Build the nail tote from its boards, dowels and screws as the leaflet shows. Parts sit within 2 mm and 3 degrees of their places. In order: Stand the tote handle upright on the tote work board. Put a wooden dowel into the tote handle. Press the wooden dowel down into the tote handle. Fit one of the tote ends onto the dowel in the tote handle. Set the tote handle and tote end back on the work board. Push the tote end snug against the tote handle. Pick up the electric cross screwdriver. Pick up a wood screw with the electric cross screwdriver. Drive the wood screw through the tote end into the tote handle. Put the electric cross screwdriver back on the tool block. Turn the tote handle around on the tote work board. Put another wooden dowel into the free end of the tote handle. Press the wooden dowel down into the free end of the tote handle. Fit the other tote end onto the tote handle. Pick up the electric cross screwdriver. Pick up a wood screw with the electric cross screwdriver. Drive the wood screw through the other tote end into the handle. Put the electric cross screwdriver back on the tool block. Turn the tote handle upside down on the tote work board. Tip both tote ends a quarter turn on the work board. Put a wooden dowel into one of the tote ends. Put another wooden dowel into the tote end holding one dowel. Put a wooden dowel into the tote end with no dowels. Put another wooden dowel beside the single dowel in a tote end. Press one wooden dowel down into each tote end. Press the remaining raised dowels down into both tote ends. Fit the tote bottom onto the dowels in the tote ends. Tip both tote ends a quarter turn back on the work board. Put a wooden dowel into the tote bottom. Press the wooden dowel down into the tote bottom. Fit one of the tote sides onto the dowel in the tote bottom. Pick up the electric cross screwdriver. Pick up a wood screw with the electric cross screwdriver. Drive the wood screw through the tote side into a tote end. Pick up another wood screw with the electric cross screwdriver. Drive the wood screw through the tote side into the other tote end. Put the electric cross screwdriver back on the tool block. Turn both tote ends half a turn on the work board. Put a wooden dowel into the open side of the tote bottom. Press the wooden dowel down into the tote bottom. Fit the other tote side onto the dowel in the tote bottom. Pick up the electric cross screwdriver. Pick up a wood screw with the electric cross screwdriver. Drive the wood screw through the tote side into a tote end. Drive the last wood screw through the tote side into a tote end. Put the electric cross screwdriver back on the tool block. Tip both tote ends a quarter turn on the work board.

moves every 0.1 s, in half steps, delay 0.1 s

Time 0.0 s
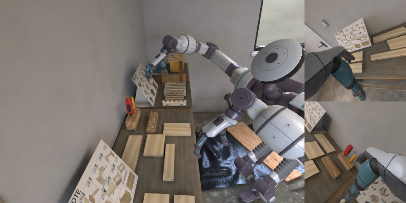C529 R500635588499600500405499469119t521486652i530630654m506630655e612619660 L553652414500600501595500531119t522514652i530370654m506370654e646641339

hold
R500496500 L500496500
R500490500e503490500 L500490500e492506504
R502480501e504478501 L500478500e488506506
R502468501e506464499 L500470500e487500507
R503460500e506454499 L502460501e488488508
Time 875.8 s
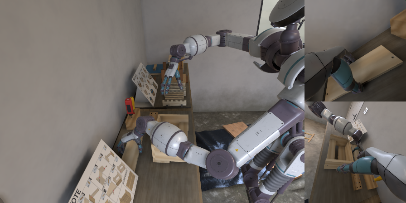C529 R523646558500600500437500422097t567524653i531640649m505643653e632591641 L450711479500600500599500489089t521496654i530387655m506386654e560660395

Rt477475496i499493503m500493501
Rt489491497
L500500500
L500496500
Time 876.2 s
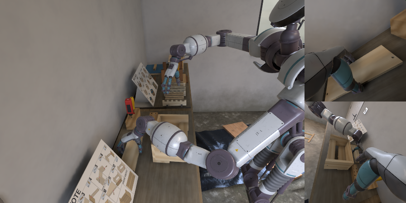C529 R523646558500600500437500422119t526487652i530629654m506631655e632591641 L450711479500600500599500489089t521496654i530387655m506386654e560660395

L499486502
L499472504
L501452511
L506438515
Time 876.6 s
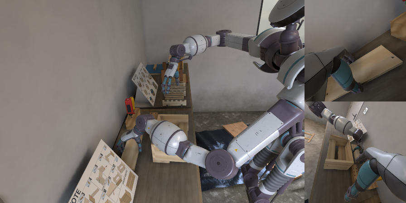C529 R523646558500600500437500422119t522487652i530628654m506631655e632591641 L450707479500600500599500489089t521496654i530387655m506386654e559659395

L515426520
L526416518
L540410517500502500500e488480486
L553406514498504499500e491480480
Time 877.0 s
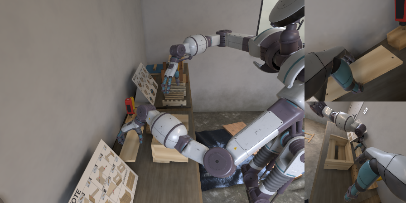C529 R523646558500600500437500422119t522487652i530628654m506631655e632591641 L454692483500600500599500489089t521496654i530387655m506386654e557656395

L562404512e491480480
L567404513500502497500e491482485
L568406514500502497500e490482490
L570410515498504499500e489482494
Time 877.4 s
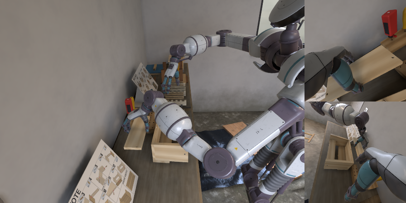C529 R523646558500600500437500422119t522487652i530628654m506631655e632591641 L466673485499600500599501487089t521496654i530387655m506386654e556653391

L576432515e495490493
L584460516500502497500e505504494
L596492518500502497500e515520494
L602516520e523530493
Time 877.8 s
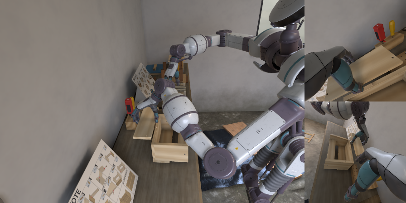C529 R523646558500600500437500422119t522487652i530628654m506631655e632591641 L481661489499600500599501485089t521496654i530387655m506386654e555651390

L596530518500502497500
L577534516500502497500
L551532510
L526526506
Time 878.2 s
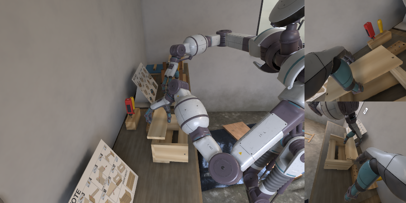C529 R523645558500600500437500422119t522487652i530628654m506631655e632591641 L499667492499600500599501484089t521496654i530387655m506386654e561658388

L509516502
hold
hold
hold
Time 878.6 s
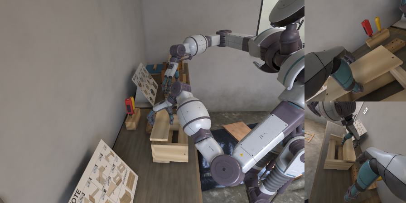C529 R523646558500600500437500422119t522487652i530628654m506631655e632591641 L501670493500600500599500484089t521496654i530387655m506386654e563660388

hold
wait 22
L500502500
L501504498
L503508497
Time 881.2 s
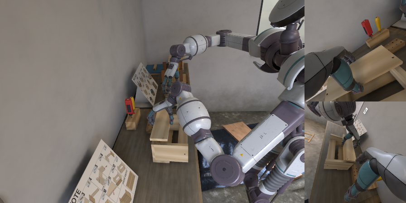C529 R523646558500600500437500422119t522487652i530628654m506631655e632591641 L501670493500600500599500484089t521496654i530387655m506386654e563660388

L503510497
L501510496
L500506497501500498500
hold
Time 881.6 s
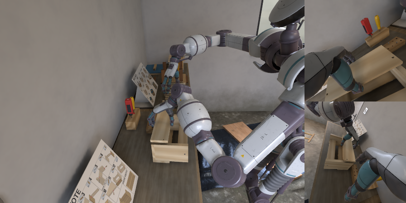C529 R523646558500600500437500422119t522487652i530628654m506631655e632591641 L501673492500600500599500484089t521496654i530387655m506386654e564661387

hold
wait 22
L501500498
L503502500500498500500
L503504500
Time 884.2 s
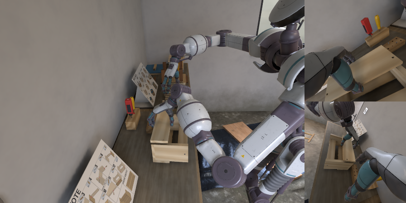C529 R523646558500600500437500422119t522487652i530628654m506631655e632591641 L501673492501600500599499484089t521496654i530387655m506386654e564661387

L503506500500498500500
L501506498
L500506500
L500506500
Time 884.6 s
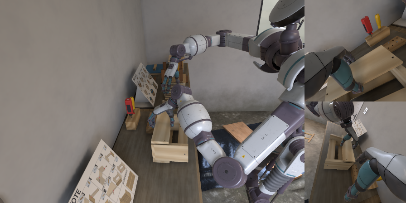C529 R523646558500600500437500422119t522487652i530628654m506631655e632591641 L501674492501600500599499485089t521496654i530387655m506386654e565662387

hold
L500498500
hold
hold
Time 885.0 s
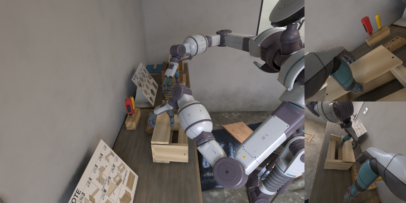C529 R523646558500600500437500422119t522487652i530628654m506631655e632591641 L501674492500600500599500485089t521496654i530387655m506386654e565662387

hold
hold
Lt502469498i499521500m501511500
hold
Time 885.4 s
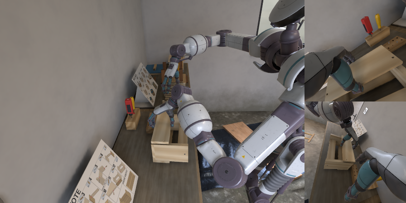C529 R523646558500600500437500422119t522487652i530628654m506631655e632591641 L501674492501600500599499485089t521496654i530387655m506386654e565662387

hold
hold
hold
hold
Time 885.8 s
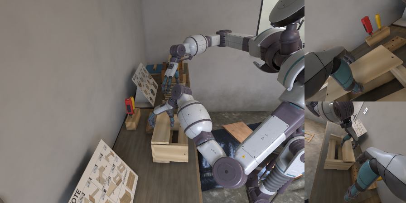C529 R523646558500600500437500422119t522487652i530628654m506631655e632591641 L501674492501600500599499485089t522496654i530387655m506386654e565662387

hold
hold
hold
hold
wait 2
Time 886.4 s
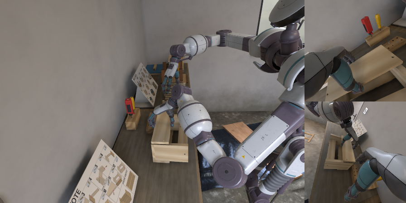C529 R523646558500600500437500422119t522487652i530628654m506631655e632591641 L501674492501600500599499485089t522496654i530387655m506386654e565662387

hold
hold
hold
hold
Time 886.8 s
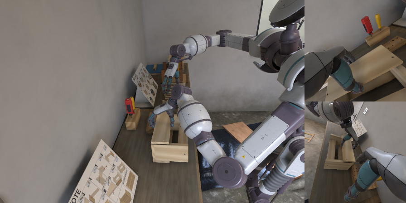C529 R523646558500600500437500422119t522487652i530628654m506631655e632591641 L501674492501600500599499485089t522496654i530387655m506386654e565662387

hold
hold
hold
hold
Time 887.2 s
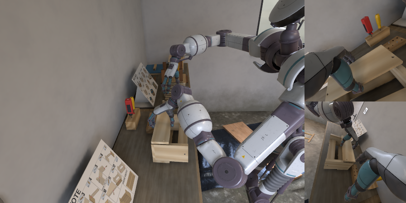C529 R523646558500600500437500422119t522487652i530628654m506631655e632591641 L501674492501600500599499485089t522496654i530387655m506386654e565662387

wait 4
L498498499
hold
L497496500
L499496502498502499500
L499496502
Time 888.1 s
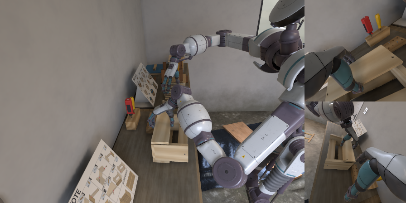C529 R523646558500600500437500422119t522487652i530628654m506631655e632591641 L501674492501600500599499485089t522496654i530387655m506386655e565662387

hold
hold
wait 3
L500502500
L500504500
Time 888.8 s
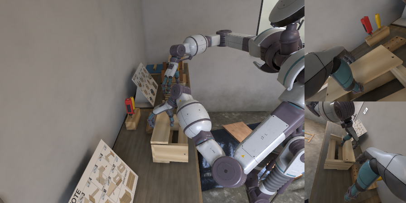C529 R523646558500600500437500422119t522487652i530628654m506631655e632591641 L501674492501600499599499484089t522496654i530387655m506386655e564662387

L500506500
L500504500
L501504498
L501504498
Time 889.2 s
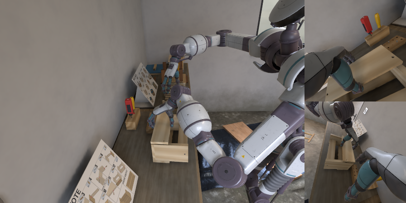C529 R523646558500600500437500422119t522487652i530628654m506631655e632591641 L501675492501600500599499484089t522496654i530387655m506386655e565662387

L500504500
L500498500500500500500
hold
hold
